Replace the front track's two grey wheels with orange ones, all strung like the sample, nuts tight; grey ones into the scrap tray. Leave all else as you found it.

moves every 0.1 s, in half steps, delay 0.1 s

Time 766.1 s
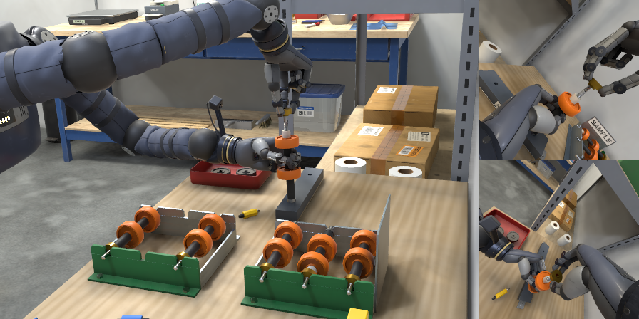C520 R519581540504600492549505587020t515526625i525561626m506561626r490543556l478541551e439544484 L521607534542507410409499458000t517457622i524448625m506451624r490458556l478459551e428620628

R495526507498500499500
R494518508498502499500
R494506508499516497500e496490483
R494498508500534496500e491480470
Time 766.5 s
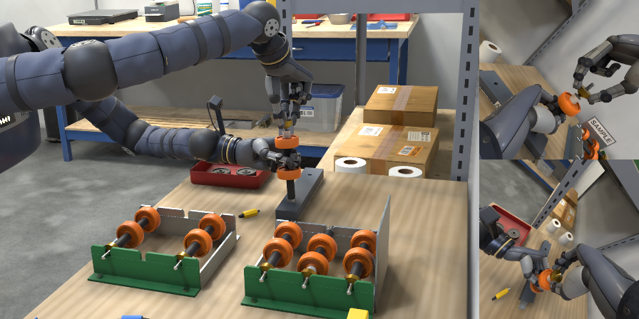C520 R519587539504600491551506586020t514526625i525561626m506561625r490543556l478541551e440547483 L521607534542507410409499458000t517457622i524448625m506451624r490458556l478459551e428620628

R494496508501554494500e489472469
R496496509501568492500e488460482
R495496507504576491500
R495496507504580491500
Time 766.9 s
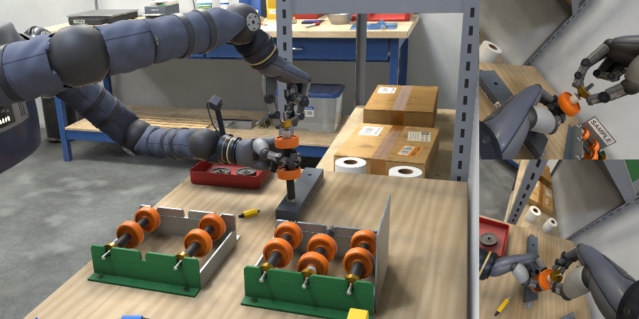C520 R520587539505599490583501556020t514526625i525561626m506561626r490543556l478541551e438540477 L521607534542507410409499458000t517457622i524448625m506451624r490458556l478459551e428620628

R495496507503578493500
R494496508503574493500e503488543
R494496508501568492500e510516542
R495496507501558494500e512530538
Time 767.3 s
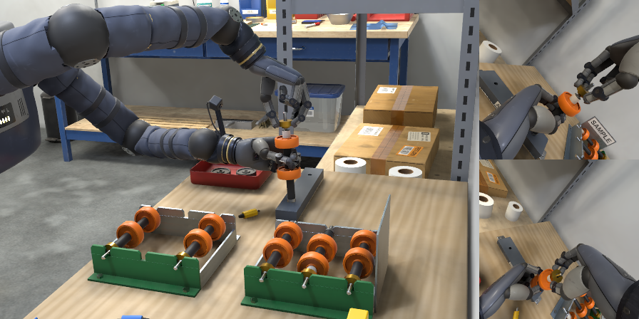C520 R520587539505599491600495502020t514527624i525561626m506561626r490543556l478541551e437534483 L521607534542507410409499458000t517457622i524448625m506451624r490458556l478459551e428620628

R495496507502534496500e507520523
R494496508e503508508
Re503504503
R494496508498500499500
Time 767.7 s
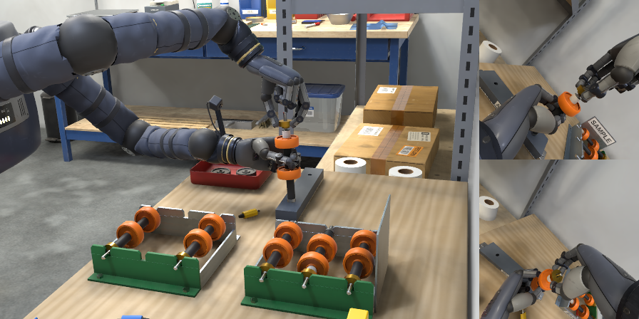C520 R520587539505599491598493480020t514527624i525561626m506561626r490543556l478541551e438538488 L521607534542507410409499458000t517457622i524448625m506451624r490458556l478459551e428620628

hold
Rt502510498i498494499m500497499
R494494508t501503499i499498499m500499499
Rt500499500i500501500m500501500e503508499
Rt500498500i500502500m500502500
R493494512499494502500t500497500i500503500m500503500
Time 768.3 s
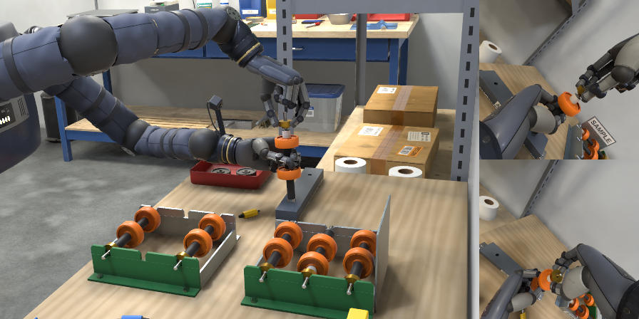C520 R520587539505599490598493481022t514525624i524562626m506562626r490543556l478541551e438539488 L521607534542507410409499458000t517457622i524448625m506451624r490458556l478459551e428620628

R489498530496464505500t500496500i500504500m500504500e505526485
R483502545495438507500t501496500i500508500m500508500r500498504l500500503e509540475
R466502538496454505500t501499500m501506499r500499503l500499503
R454498519497482501500t501501500r500498506l501497504
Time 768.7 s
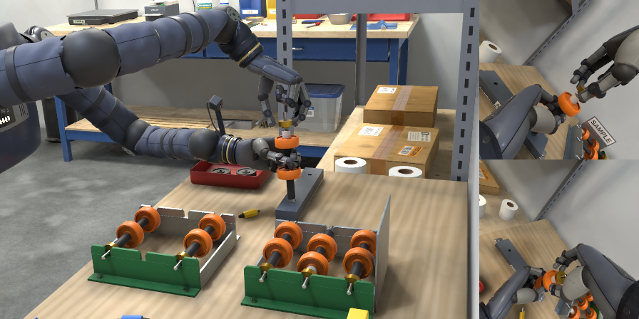C520 R519587543504599490600496506032t514521625i524567626m506569626r490543557l478541552e439544485 L521607534542507410409499458000t517457622i524448625m506451624r490458556l478459551e428620628

R476492490500494500500m500501500r500499504l501498505
R504490460r500500504l500500503
R505490439500500500500m499494499r500500502l500501503
R499490436498500499500m498491498r500500502l500500502
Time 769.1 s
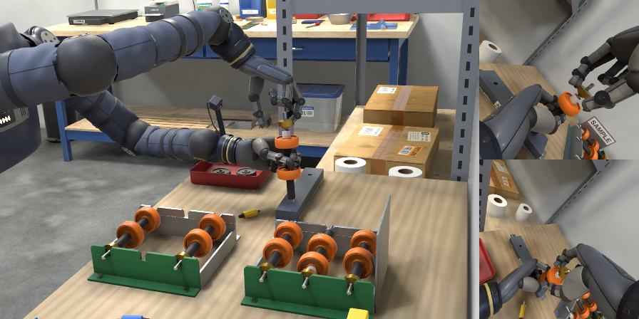C520 R515587541505599490599497516038t515522625i524571626m508579627r490541563l478539557e439544478 L521607534542507410409499458000t517457622i524448625m506451624r490458556l478459551e428620628

R526492474497500501500i497494499m499492498r500500502
R557494520499498502500i497490498m500499500r500500502
R534498548498498499500i499497499r500499501 L489500535498498499500
R495502552498498499500e502492531
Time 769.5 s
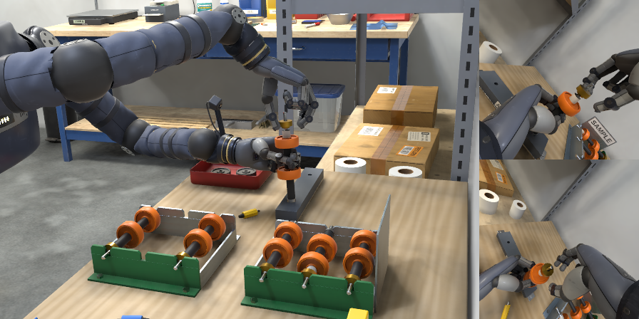C520 R523586534504599490598498517033t515522625i523571625m506570625r490541565l478539559e439546479 L521607534542507410410499457000t517457622i524448625m506451624r490458556l478459551e428620628

R486500553t503501500i500501500m500501500e503494534
R489500556499498497500t507503500
R458502547499496497500t509507500
R429500523t507509499
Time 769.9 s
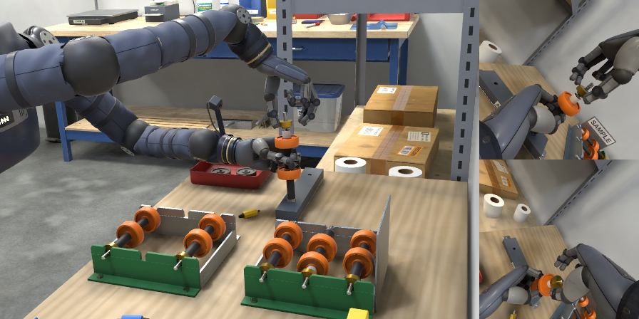C520 R522587542504599490598498519040t512516625i523571625m506571625r490540566l478539559e440546486 L520607534542507410409499458000t517457622i524448625m506451624r490458556l478459551e428620628

R453494482500498500500t501503499
R499490454t498500500
R511490439497500501500
R504490436497500501500m498491498e490492454
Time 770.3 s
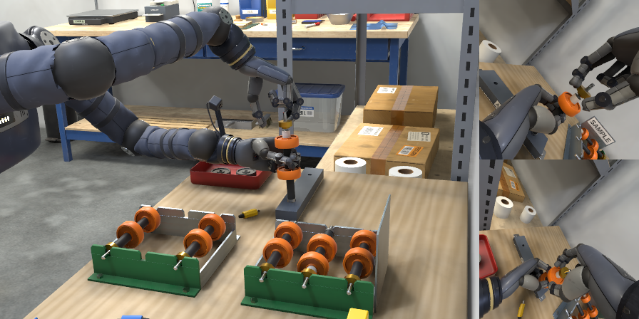C520 R515587541505599491597497522036t517524624i523571625m508579627r490540566l478539559e439545476 L520607534542506409409499458000t517457622i524448625m506451624r490458556l478459551e428620628

R527492473t499499500i499494500m499492498
R556494522500498500500i499490500m500498500
R532500551i500497500m500501501
R491502555498498499500i500500499
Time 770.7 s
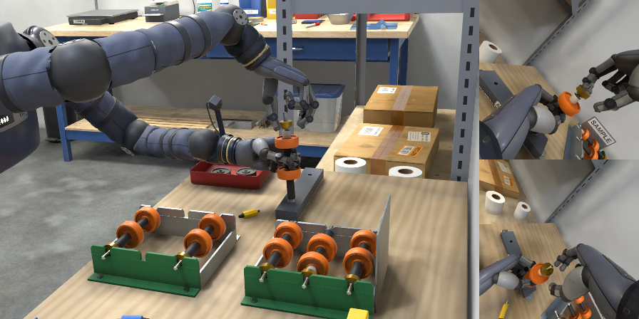C520 R523586534504599491597498523033t515522624i524571626m506569625r490540566l478539559e439546478 L520607534542507410409499458000t517456622i524448625m506451624r490458556l478459551e427620628

R482498551498496499500t503501500i500501500
R487500555t507503500
R458502545t509506500
R428500519499498497500t507509500e491484446
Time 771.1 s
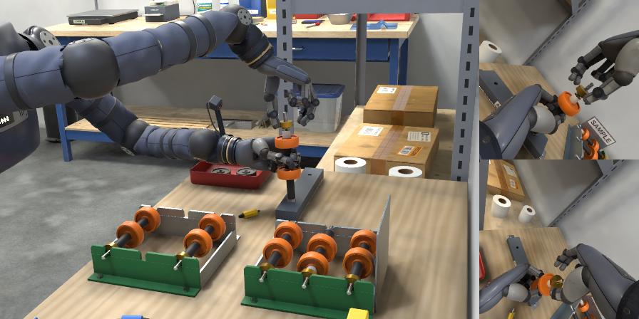C520 R522588542504599490597499526040t512516625i524571625m506571626r490540566l478539559e440546485 L520607534542507410409499458000t517456622i524448625m506451624r490458556l478459551e428620628

R455492478t501502500e490488443
R500488454500498500500t498500500
R516490439497498501500m499497499
R510492437497500501500m498491498
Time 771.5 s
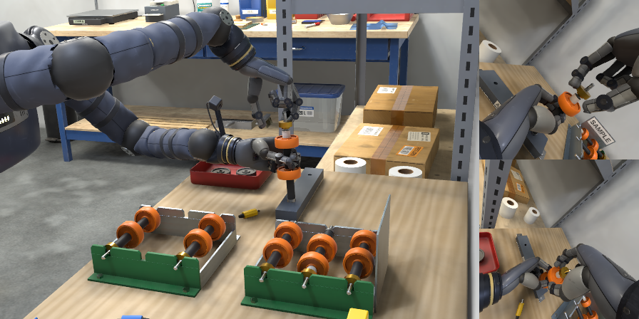C520 R515587540505599491596498528037t517523624i524571626m508579627r490540566l478539559e438545475 L520607534542506409409499458000t517457622i524448625m506451624r490458556l478459551e428620628

R530492476497500501500t499499500m499492498
R554494526499498502500i498490498m500499499
R531500555i500497499m500501500
R489502554498498499500i500501500
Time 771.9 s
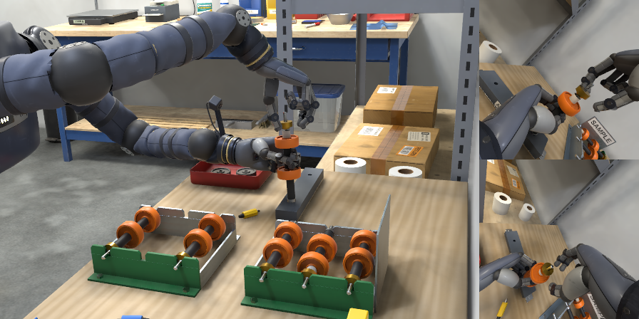C520 R523587534504599490595499530033t515522624i524571625m506570625r490540566l478539559e439547478 L520607534542507410409499458000t517456622i524448625m506451624r490458556l478459551e427620628

R480498550499496497500t503501500
R483500554t507503500
R456500542500498500500t509507500e497488488
R428500514498498499500t507509499
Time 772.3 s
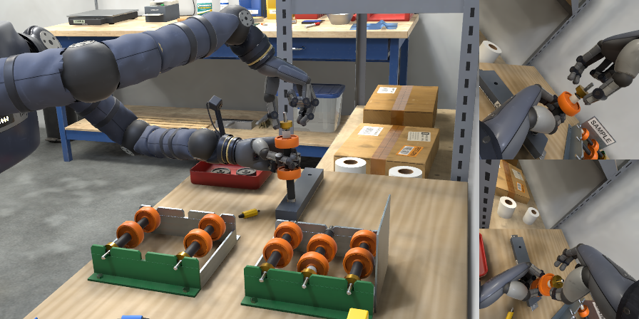C520 R521588542504599490595499532040t511516625i524572625m506571625r490540566l478539559e440547484 L520607534542507410409499458000t517456622i524448625m506451624r490458556l478459551e427620628

R457494474498498499500t501502500
R505490454500498500500t498499500
R519490441498498499500
R508490436m498491498
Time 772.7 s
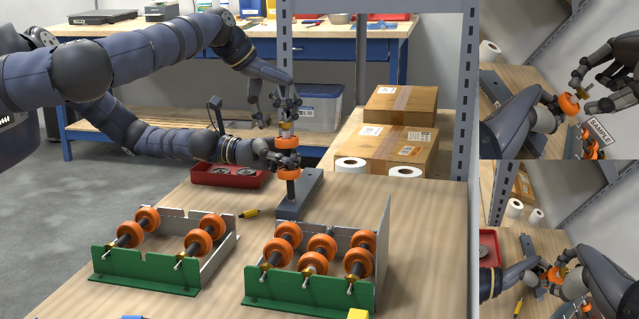C520 R515588540505599490594499535037t516523624i524572625m508579627r490540566l478539559e438546474 L520607534542506409409499458000t517456622i524448625m506451624r490458556l478459551e428620628

R495492456i499494499m499493498
R492494488499500502500i498489499m500499500
hold
Ri500499500
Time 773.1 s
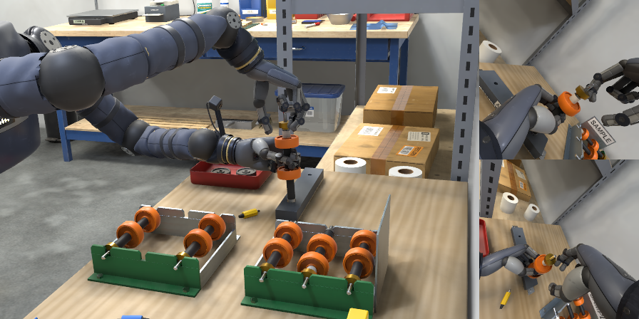C520 R516587530505599490594499535033t515522624i524571625m506570625r490540566l478539559e437547468 L520607534542507410409499458000t517456622i524447625m506451624r490458556l478459551e428620628

Ri500501500
Ri501502500
R495494507
Ri500501500
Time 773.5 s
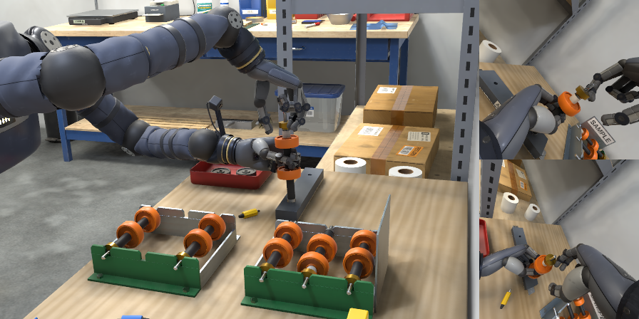C520 R516587530504599490594500535034t515522624i524571625m506571625r490540566l478539559e437547468 L520607534542506409409499458000t517456622i524448625m506451624r490458556l478459551e428620628

hold
hold
R529496533498498499500
R559496554498494499500
R529500559498492499500
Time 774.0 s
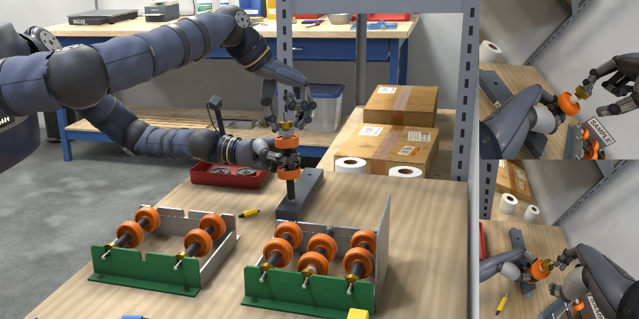C520 R522587533504599490593500536034t515522624i524572625m506571625r490540566l478539559e438547472 L520607534542507410409499458000t517456622i524448625m506451624r490458556l478459551e428620628

R485500550498492499500e501498518
R474500550500492500500e500492515
R475502557500492500500t506502500e502498520
R450500539498492499500t508506500
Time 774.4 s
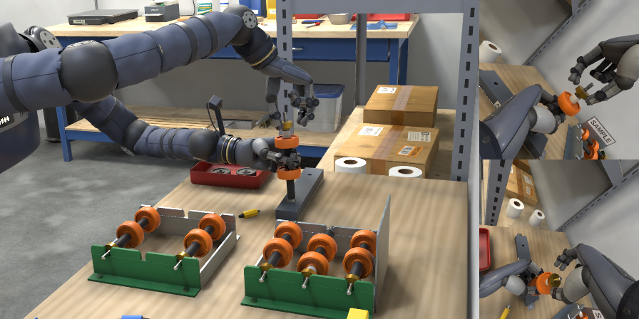C520 R522588541504599490591500542040t510516624i524572625m506571625r490540566l478539559e440547481 L520607534542507410409499458000t517456622i524447625m506451624r490458556l478459551e428620628

R428498505498492499500t507509500
R461494470500492500500t501503500
R510490456500492500500t499500500
R529490445497494501500
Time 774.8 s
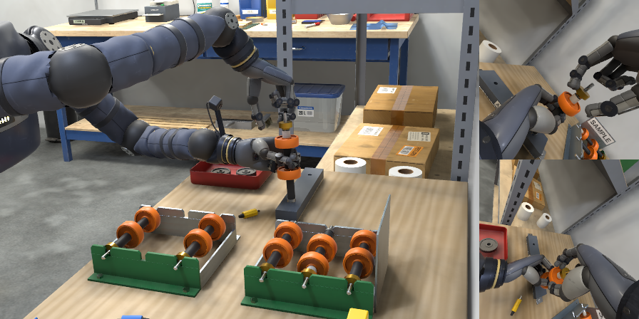C520 R514588540505599491587500549035t517524624i524572625m508577627r490540566l478539559e438547473 L520607534542506410409499458000t517456622i524447625m506450624r490458556l478459551e428620628

R522490444497494501500t499499500m498492498
R535494485497494501500t499499500i499495500m499494498
R549498539499494502500i499491500m500499500
R518502563497492501500i500497500
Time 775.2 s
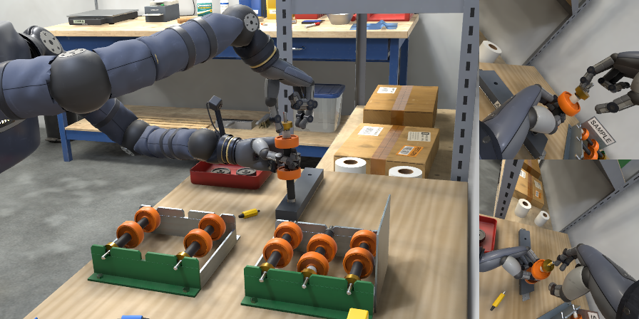C520 R523587533505599490585501553034t515523624i524572626m506570625r490540566l478539559e438549473 L520607534542507410409499458000t517456622i524447625m506451624r490458556l478459551e427620628

R479500552498492499500m500501501
R467498545500492500500i500501500m500501500e497496501
R468500549500492500500t507503500
R448498530498492499500t508506500
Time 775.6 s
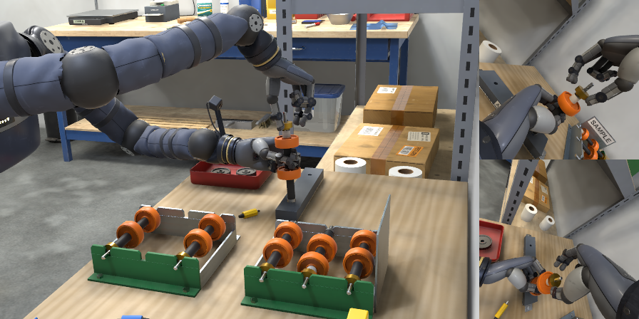C520 R521588541504599490581502558039t510517624i524571626m506571625r490540566l478539559e440549481 L520607534542507410409499458000t517456622i524447625m506451624r490458556l478459551e427620628

R431498494498494499500t507508500
R467492466500494500500t501502500
R518490460499492502500t498499500
R539490451497494501500m499495499
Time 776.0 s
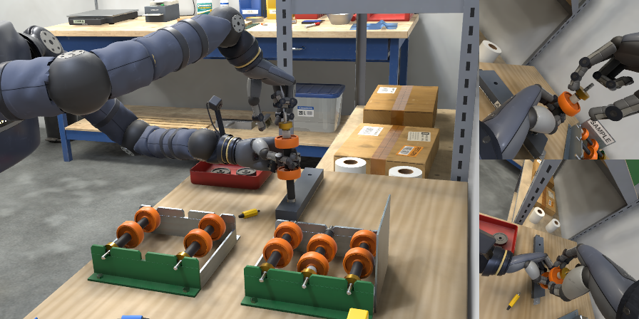C520 R513588539505599491577502563036t517523624i524571626m508578627r490540566l478539559e438549472 L520607534542506410409499458000t517456622i524447625m506450624r490458556l478459551e427620628

R534492452497494501500m498491498
R538494493498494499500i498495499m499493499
R540498548498494499500i498491499m500499500
R509502565497492501500i499497499m500501500
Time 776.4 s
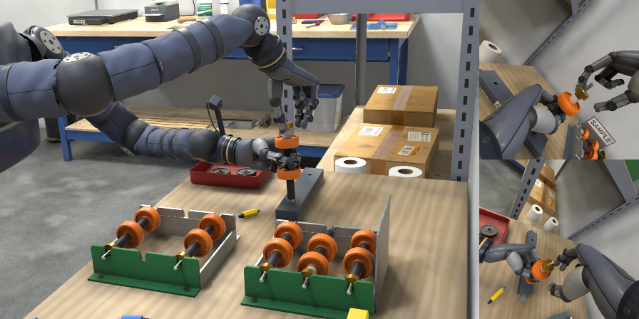C520 R523587534505599491574503567034t515522624i524572625m506569625r490540566l478539559e439551475 L520607534542507410409499458000t517456622i524447625m506451624r490458556l478459551e427620628

R472500549497492501500i501500500e500496504
R461498540500492500500i500501500e500496491
R463500545501492498500t507503500e500500496
R448498519498492499500t507506500
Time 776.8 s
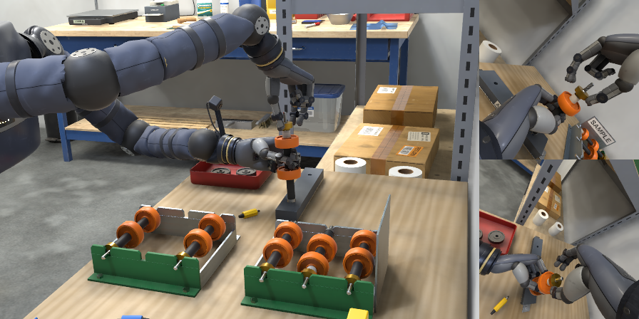C520 R520588542504599490570504572039t511517625i524571625m506571625r490540566l478539559e440550482 L520607534542507410409499458000t517456622i524447625m506451624r490458556l478459551e427620628

R434496480498492499500t506507499
R474494460500494500500t501502500
R526492466499494502500t499499500
R550490461497494501500t498499500
